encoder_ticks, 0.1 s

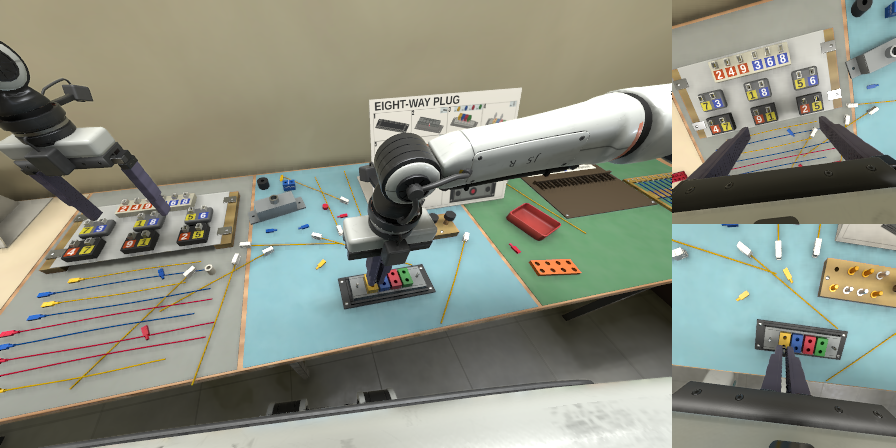R joints 102 34 -104 123 -86 78 83, 345 -106 75, 0 0 -100, 7 -100 0, 7. L joints 120 54 -124 82 108 -84 22, 510 390 147, 0 0 -100, 0 -100 0, 128. Torso joints 282. Base. Head -6 50. Camera 147 -8 485, 64 -6 -76, -10 -100 0
3204,2434,860,3448,1070,2940,2996,7,3411,2662,637,2978,3279,1095,2294,128,282,0,0,2048,1983,2615

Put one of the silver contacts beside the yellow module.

3198,2434,856,3447,1063,2936,2995,0,3411,2663,637,2978,3279,1095,2294,128,282,0,0,2048,1984,2615
